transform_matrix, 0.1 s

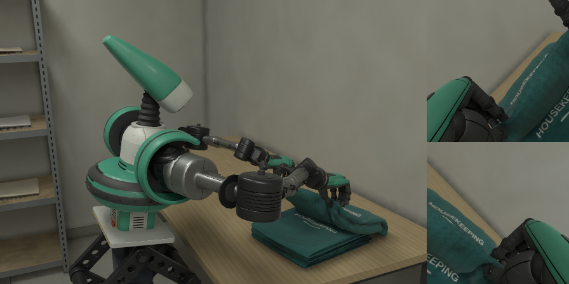R 557 -251 171, 37 7 -93, 89 25 38, 1, tips 21 35 124, 21 53 127, 4 49 126, -12 47 122, -27 49 110. L 524 -54 168, 37 6 -93, -92 18 -36, 2, tips 11 -33 124, 21 -50 125, 2 -51 127, -12 -48 122, -27 -49 110. Base. Camera -305 -1240 707, 40 88 -26, 91 -42 -2
right matrix: -0.259 0.891 0.372 0.557 0.965 0.253 0.066 -0.251 -0.036 0.376 -0.926 0.171; gripper: 0.001; thumb: 0.021 0.035 0.124; index: 0.021 0.053 0.127; middle: 0.004 0.049 0.126; ring: -0.012 0.047 0.122; little: -0.027 0.049 0.110
left matrix: -0.141 -0.916 0.374 0.524 -0.983 0.176 0.060 -0.054 -0.121 -0.359 -0.925 0.168; gripper: 0.002; thumb: 0.011 -0.033 0.124; index: 0.021 -0.050 0.125; middle: 0.002 -0.051 0.127; ring: -0.012 -0.048 0.122; little: -0.027 -0.049 0.110
base: 0.000 0.000 0.000

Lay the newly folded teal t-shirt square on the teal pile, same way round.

right matrix: -0.261 0.897 0.356 0.540 0.965 0.253 0.069 -0.254 -0.029 0.362 -0.932 0.157; gripper: 0.000; thumb: 0.020 0.071 0.105; index: 0.018 0.026 0.113; middle: 0.005 0.036 0.119
left matrix: -0.142 -0.919 0.368 0.506 -0.983 0.175 0.059 -0.057 -0.119 -0.354 -0.928 0.153; gripper: 0.000; thumb: 0.020 -0.073 0.104; index: 0.018 -0.025 0.113; middle: 0.006 -0.036 0.119; ring: -0.012 -0.047 0.122
